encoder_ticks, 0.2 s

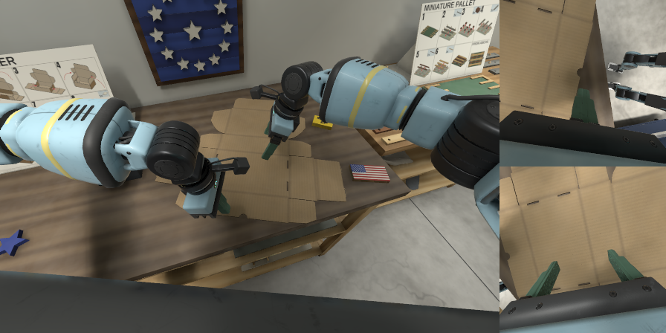R joints 111 13 -96 63 101 -68 -39, 609 -16 74, 1 30 -95, 100 -5 -1, 90. L joints 114 38 -102 124 81 -64 -6, 394 80 72, 2 -27 -96, -100 3 -3, 0. Torso joints 414. Base. Head 4 53. Camera 184 5 513, 60 4 -80, 7 -100 0
3315,2190,955,2764,3193,1272,1599,90,3341,2486,891,3456,2970,1318,1981,0,414,0,0,2048,2095,2647

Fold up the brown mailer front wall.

3314,2191,957,2762,3195,1272,1595,90,3344,2473,888,3444,2992,1299,1971,0,414,0,0,2048,2096,2647
